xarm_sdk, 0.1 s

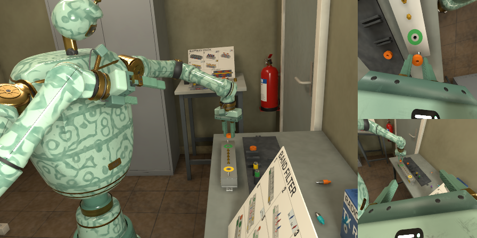R 377 -51 1277, 24 90 -36, 90 -8 43, 110. L 346 506 930, 1 1 -100, -100 7 -1, 25. Camera 879 -628 1469, -54 77 -34, 83 54 -10
right.set_servo_cartesian([377.2, -51.0, 1276.6, 130.1, -56.2, 129.8])
right.set_gripper_position(850)
left.set_servo_cartesian([345.6, 505.5, 930.0, -179.4, 0.5, -93.9])
left.set_gripper_position(197)

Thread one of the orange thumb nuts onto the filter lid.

right.set_servo_cartesian([377.4, -50.8, 1276.6, 130.2, -56.2, 129.8])
left.set_servo_cartesian([341.8, 498.1, 928.0, -179.6, 0.0, -94.6])
left.set_gripper_position(0)
